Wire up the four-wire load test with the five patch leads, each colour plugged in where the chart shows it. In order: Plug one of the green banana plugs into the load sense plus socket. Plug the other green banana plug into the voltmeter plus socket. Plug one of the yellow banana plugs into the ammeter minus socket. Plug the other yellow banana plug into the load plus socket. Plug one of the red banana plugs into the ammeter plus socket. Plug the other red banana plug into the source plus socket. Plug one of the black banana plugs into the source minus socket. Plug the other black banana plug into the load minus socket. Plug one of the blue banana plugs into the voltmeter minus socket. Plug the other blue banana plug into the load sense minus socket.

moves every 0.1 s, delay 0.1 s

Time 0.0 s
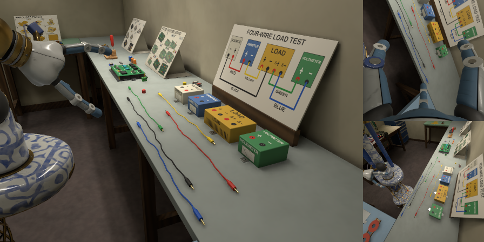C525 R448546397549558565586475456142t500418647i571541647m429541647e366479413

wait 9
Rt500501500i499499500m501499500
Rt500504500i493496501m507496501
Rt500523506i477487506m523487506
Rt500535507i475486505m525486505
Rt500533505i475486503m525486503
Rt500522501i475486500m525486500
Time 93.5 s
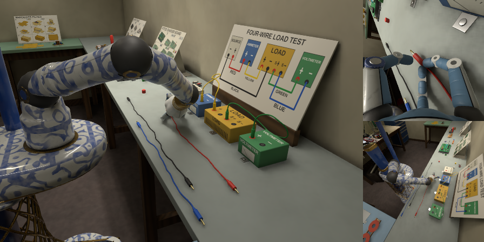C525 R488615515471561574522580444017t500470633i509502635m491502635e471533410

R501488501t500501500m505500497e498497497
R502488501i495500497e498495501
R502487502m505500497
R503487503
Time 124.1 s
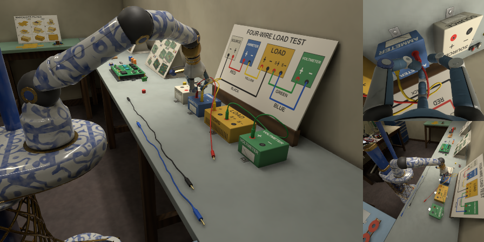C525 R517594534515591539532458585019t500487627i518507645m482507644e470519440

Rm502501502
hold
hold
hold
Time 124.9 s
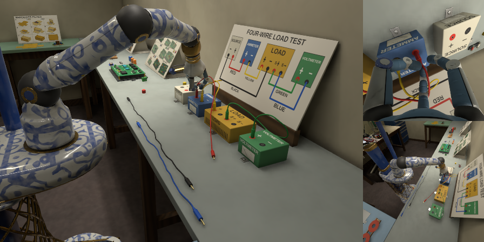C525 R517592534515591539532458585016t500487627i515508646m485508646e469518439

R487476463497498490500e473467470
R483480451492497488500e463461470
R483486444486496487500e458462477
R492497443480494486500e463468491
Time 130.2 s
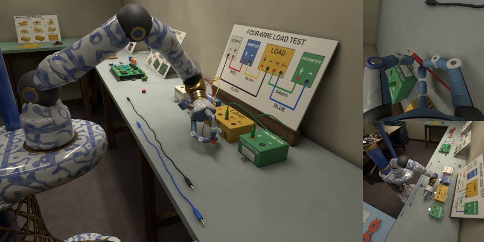C525 R524606441522560423483580557015t500470633i509501635m492501635e469518441

R498488505
R499489504t500510495i474492479m526492479
R499490504t500506498
R499492503t500505500
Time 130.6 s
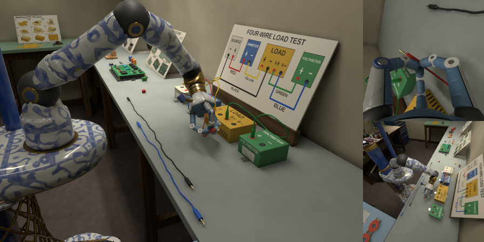C525 R524601443522560423483580557007t500483626i508495633m492495633e467515442

R499495502t500505498
Rt500506498i474494478
Rt500506497m526494477
hold
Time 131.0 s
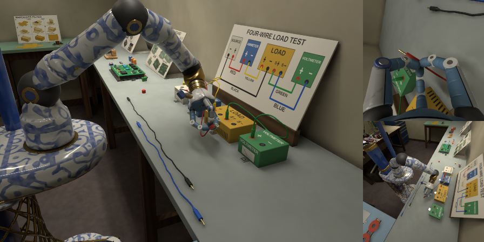C525 R523599444522560423483580557007t500484628i507495634m493495635e466514442

R500499501500500499500t500507497
R498496508502501494500
R495493516504502489500
R492489525506503484500
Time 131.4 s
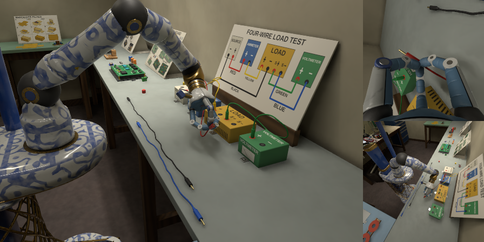C525 R523598446524560423486580558006t500484628i507495635m492495635e465513443

R490486531507504480500e490488510
R488484537510504477500e488487511
R487482541513505475500e485485513
R486481543515505475500e483485515
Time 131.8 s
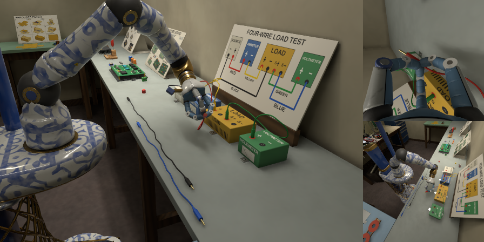C525 R519593459537559429511573567006t500485628i507496635m492495635e461508447

R486481543516505475500e484486515
R487482542517504476500e484488513
R487481542519504477500e485489513
R486481543521504478500e485490512
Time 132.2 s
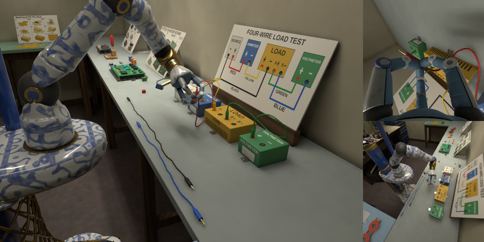C525 R514585477554558439539547579006t500485628i507496635m492495635e454502453

R487482542521504479500
R488483542522504480500
R489485541524503481500
R492490543525502482500
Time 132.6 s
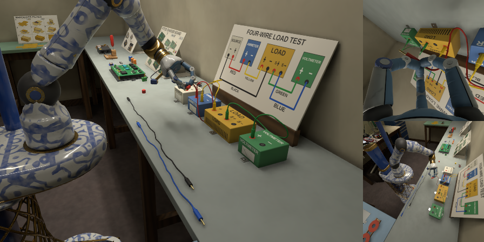C525 R509577496569556453553506585006t500485628i507496635m492495635e448498459

R494496544526502484500e500504513
R497501544527502486500e504508513
R498503544528502487500e504510515
R498504544528501488500e504510515
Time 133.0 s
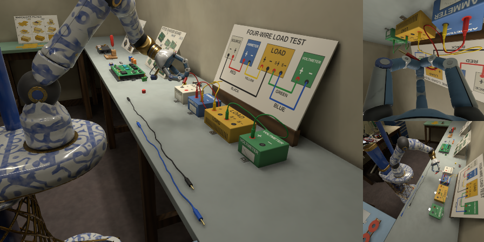C525 R506574513579552469553467578006t500485628i507496635m492495635e447499464

R499503545528500489500e504510515
R499503544529499491500e505511513
R499504543529499493500
R499504541530499494500
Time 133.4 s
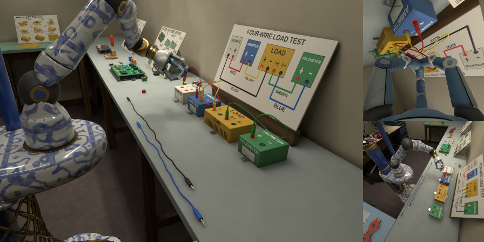C525 R506575533587547488545430556006t500485628i507496635m492495635e449504471

R499505540529498496500
R502509535525498497500
R506514529520498498500
R508516518513498499500
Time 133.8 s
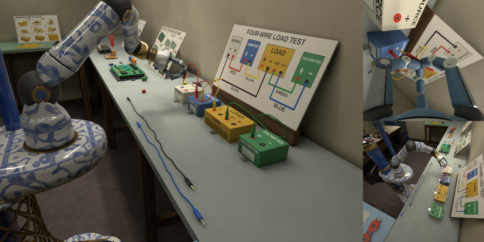C525 R505578553591541509539410518006t500485628i507496635m492495635e451510477

R508515507
R507511501
R504506501
R502503500
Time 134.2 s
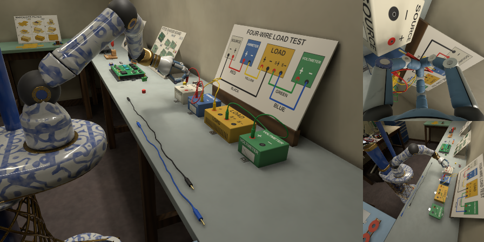C525 R508583558591539515538408508006t500485628i507496635m492495635e454515480

hold
R500501499
hold
R500500500
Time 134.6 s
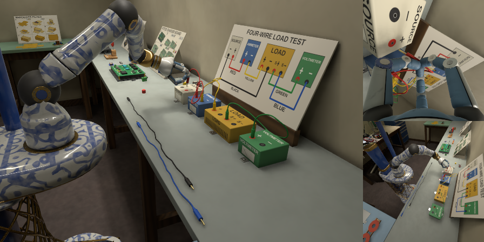C525 R509585558591539516538408508006t500485628i507496635m492495635e454516480

R500499500501500500500
Re503502498
hold
R501500500
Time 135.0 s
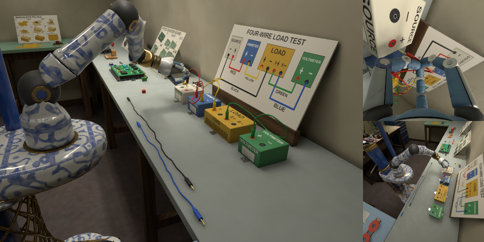C525 R509585558591539516538408508006t500485628i507496635m492495635e455516480

hold
hold
hold
hold
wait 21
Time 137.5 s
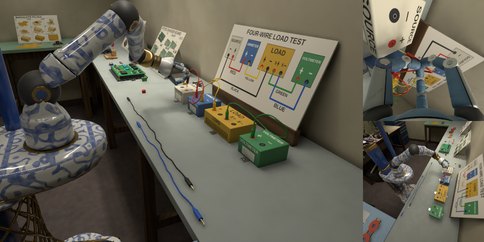C525 R509585558591539516538408508006t500485628i507496635m492495635e455516479

hold
hold
hold
hold
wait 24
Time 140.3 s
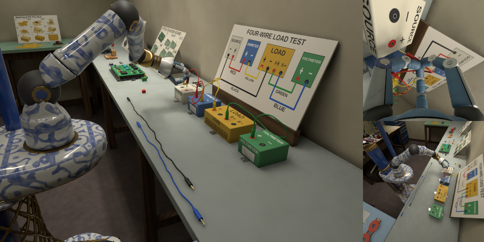C525 R509585558591539516538408508006t500485628i507496635m492495635e455516479

hold
hold
hold
hold
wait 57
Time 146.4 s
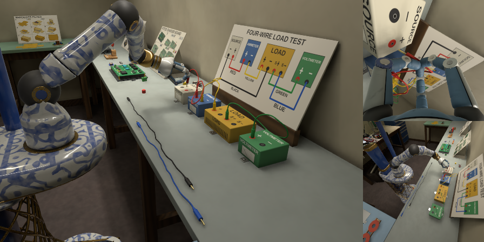C525 R509585558591539516538408508006t500485628i507496635m492495635e455516479

hold
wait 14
R500505500
R501510501500500501500
R501510501
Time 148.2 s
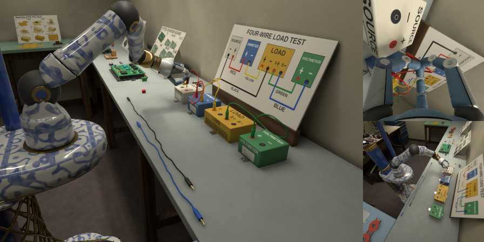C525 R509586558591539516538408508006t500485628i507496635m492495635e455517480

R500507500
R500505500
R500504500
R498504500499500501500
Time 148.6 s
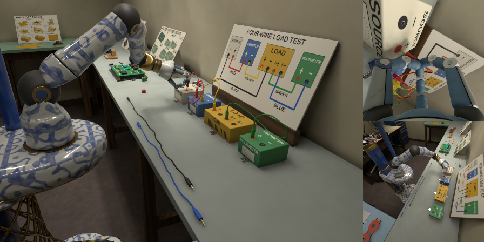C525 R509589558590540516539408508006t500485628i507496635m492495635e456519481

R495504499499500502500
R495504499500500502500
R495505499500500503500
R496505499i474493476
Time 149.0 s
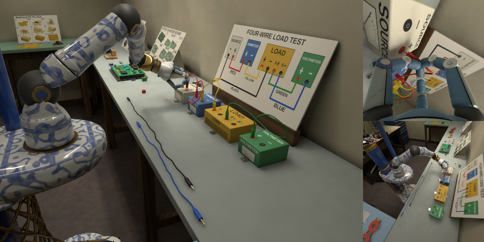C525 R508591558590541516541409508005t500485629i507497635m492496635e456519481

Rt500506496
hold
hold
hold
hold
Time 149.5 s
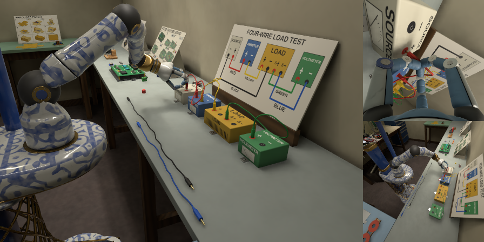C525 R507591558589543516542410508005t500485629i507497635m492496635e456519481

hold
hold
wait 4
R500503500498500507500
R501505500497500514500
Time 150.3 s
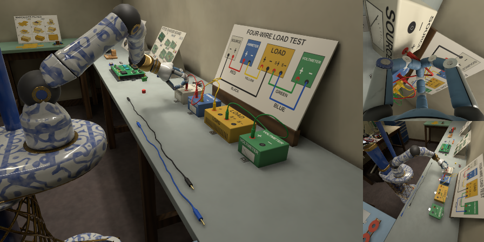C525 R507592558589543515542410508005t500485629i507497635m492496635e456519481

R502506500497500518500
R502508500497499520500i474492476
R502511500496499521500
R502514500496500521500e513512493
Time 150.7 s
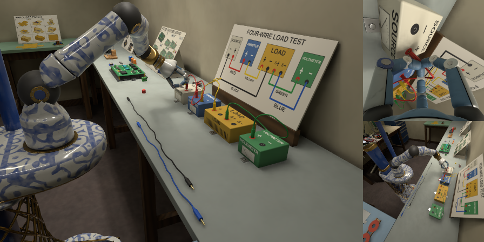C525 R507593558577562514561422512004t500486628i507498636m492497636e458517477

R503516500496500521500e514517495
R503515500496500520500e513519497
R503518500496500520500
R504521501496500518500t500504497
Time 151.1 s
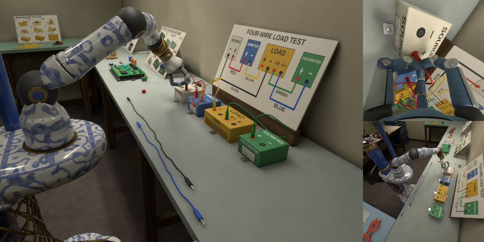C525 R507595558557582510580442515004t500487628i508499635m491498635e462522474

R503521500497500512500m527491477
Rt500503498i474490478m527491478
R501515500i474490479m527491479
R501508500t500503499
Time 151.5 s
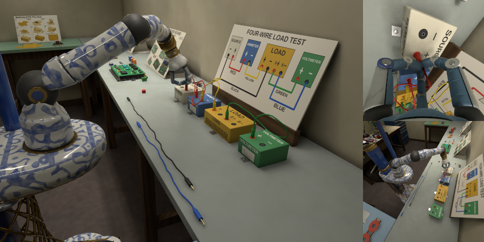C525 R508595558543590508588456517004t500488627i508499633m491498634e464526475

R501503500
R501499500
R501499500i474491478
Rt500504497i474492477m527492477
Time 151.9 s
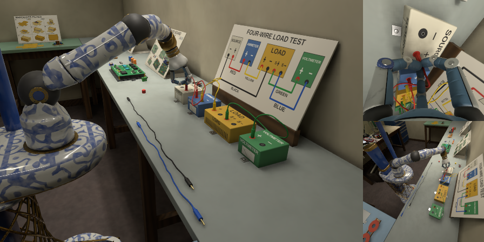C525 R508595558542590507589457517004t500487628i508498635m492497635e464525475

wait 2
Rt500500501i508505504m492506504
Ri510508506m490508506
Ri511509507m489509507
Rt500500499i511510507m489510507
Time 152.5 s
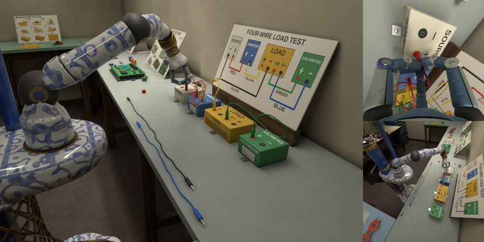C525 R508595558542590507589457517006t500487628i509497636m490497636e464525475

Ri506505504m494505504
Ri501501501m499501501
hold
Ri498498499m502498499
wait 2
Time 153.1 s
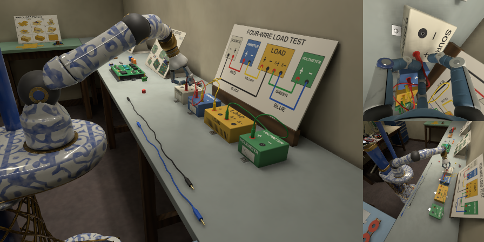C525 R508595558542590507589457517020t500487627i519506643m480506643e464525475

R495489499501500500500
R489478497503502499500
R474474494507505498500t500500501i498501502m502501502e494476483
R461477492511507499500i497501502m504502502
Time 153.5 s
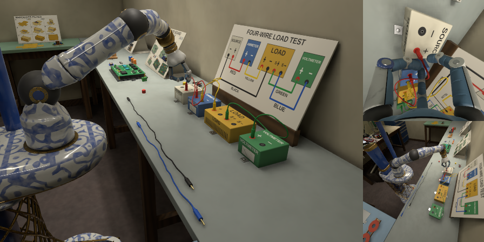C525 R505589557543590509589456514020t500487627i519506643m480505643e463522473

R450480490514511503500i496502502m504502502
R445485488517514508500i497502502m503502502e488470471
R452496489518516513500e494481471
R463506490519518517500e500491473
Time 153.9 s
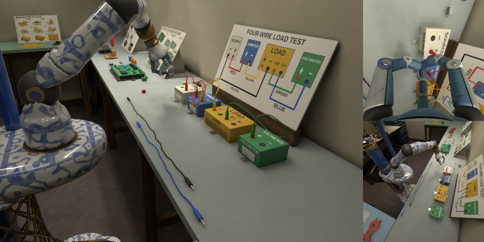C525 R483581554541589522591461489016t500487628i516508646m484508646e458508462

R471513493517519520500e505498477
R473515493515520521500e507501480
R475516493514520522500e508503480
R475515493514519522500e507504479
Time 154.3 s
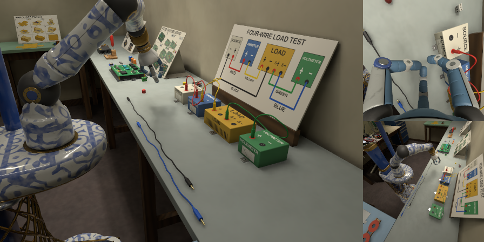C525 R470587551524591535590493457016t500487628i515509646m485508646e458506452

R476515493514518523500e508506478
R477515494514517523500e509509478
R478515493513516525500e512513477
R478514493512514527500e511513478
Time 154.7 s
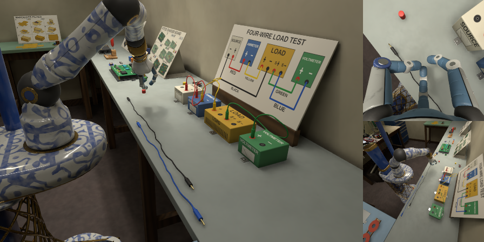C525 R459593548505587549571531437016t500487628i515509646m485508646e461508443

R478515493513511527500e510512480
R478517494513509526500e512516481
R479518494512506524500e517526482
R480518494511503521500e521535482
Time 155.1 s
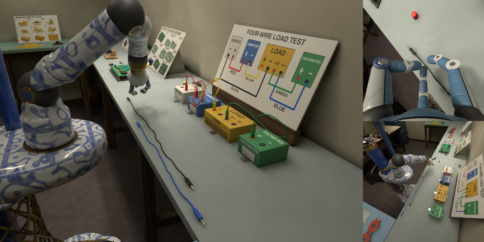C525 R449599546483574565542565437016t500487628i515509646m485508646e465512435

R484514495508502516500e519535484
R489509497505501510500
R493505498503500506500
R496503499
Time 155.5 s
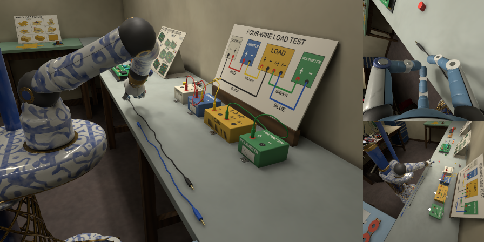C525 R443604545471562573525579444016t500487628i515509646m485508646e472525428

R498502499500500502500
hold
hold
hold
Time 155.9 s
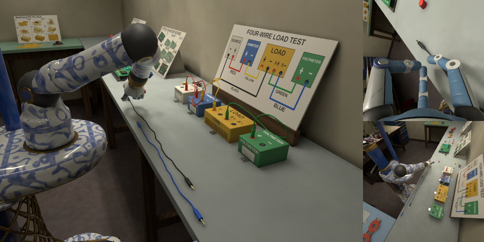C525 R442605544469560574523580444016t500487628i515509646m485508646e474528427

hold
R497502509
R494505519500499500500
R492508527
R492510528
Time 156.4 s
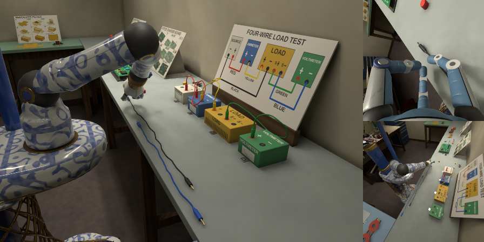C525 R440606550468560573524580444016t500487628i515509646m485508646e474528432

R493513523
R495516517501500500500
R497515509
R498512504
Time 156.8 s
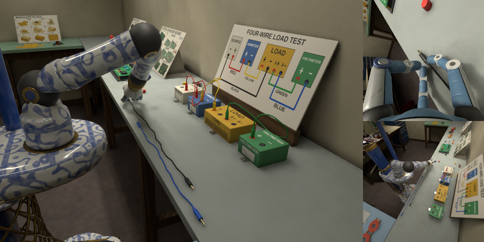C525 R438611558468560573524580445016t500487628i515509646m485508646e475529446

R499506501
R500504500i501502502m500502501
Ri501506503m500506502
Ri501510504m500510503
Rt500489506i492500492m509500492
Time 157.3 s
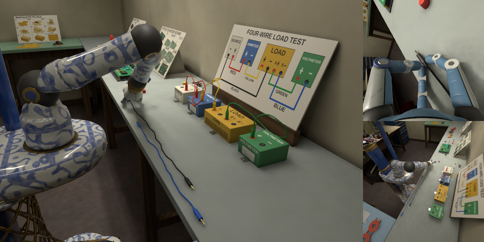C525 R438614559468560574524580445013t500487628i514505646m485505646e475531448

R500505501t500479507i489497486m511497486
R500506501
Rm506498493
R500501499m506500496
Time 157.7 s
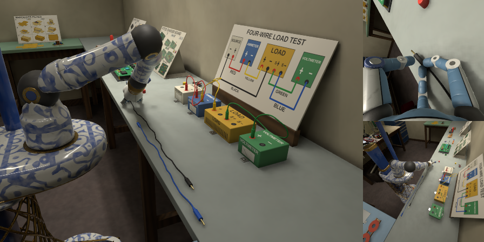C525 R437615559468560574524580445017t500470635i509502637m491502637e475531449

R500499499t500500498
R500498500t500504497i495501497
R500495500t500505498
R500491500
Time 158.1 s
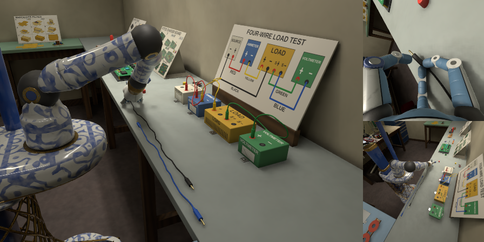C525 R437615559468560573524580445018t500467634i509502635m491502636e475531449

R500489499m505500497
R501488499
R502488500i495500497
R504487501
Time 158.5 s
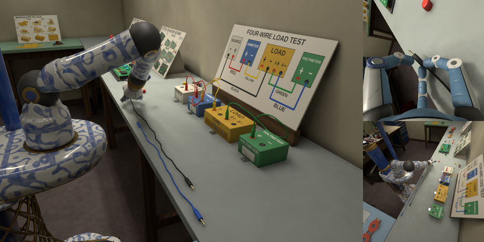C525 R438611559468560573524580445016t500471633i509502635m491502636e474529447

R505487500t500497501i493499496m507499496
R505486500t500502499i487496491m513495491e502502490
R504486500t500509496i481492484m519492484
R504487500t500514493i477490478m523490478
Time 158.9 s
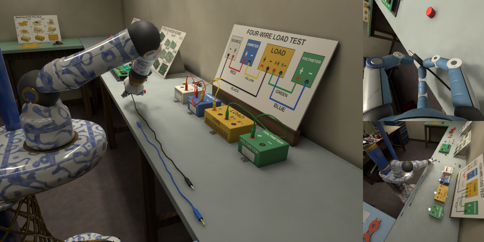C525 R439605559468560574524580445016t500470633i509502635m491502635e474528443

R503488500t500510495i477492480
R504489500t500510496i473491479m527491479
R504490500t500506499
R503492500500499500500
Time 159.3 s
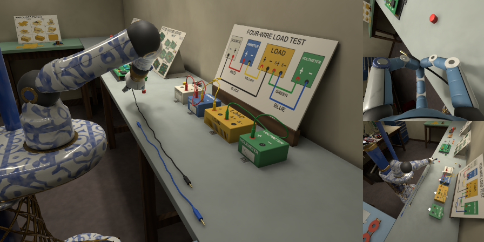C525 R441600559468560573524580445007t500483626i508496633m492496633e474528440

R501495500t500506498i474494478m526494478
Rt500507497
hold
Rt500507497i474494477m526494477
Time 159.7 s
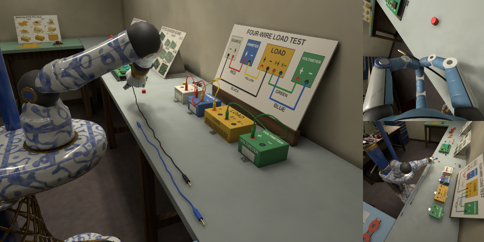C525 R442598559468560573524580445007t500484628i508495635m493495635e475528439

hold
R500500500500500499500
R503498501498500495500
R506495502495500490500
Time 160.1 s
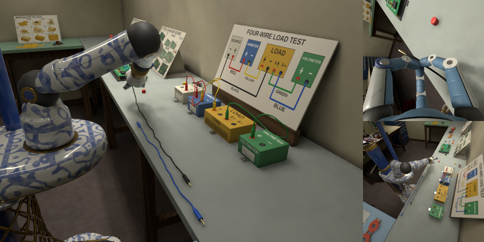C525 R442598559468560573525580445006t500485628i508495635m493495635e474528439

R509492503492498485500e472456521
R512490503489497481500e467454524
R516486504488495477500
R520483505487492476500
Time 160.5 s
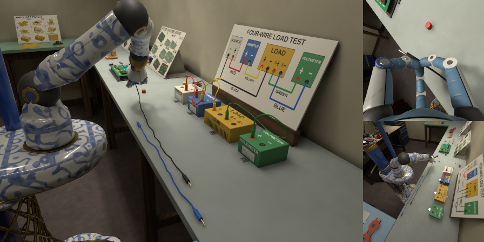C525 R446596560480573565541567438006t500485628i508495635m493495635e465512447

R524481506488490475500
R527480507490487474500
R529478507490485475500
R531478507489484477500
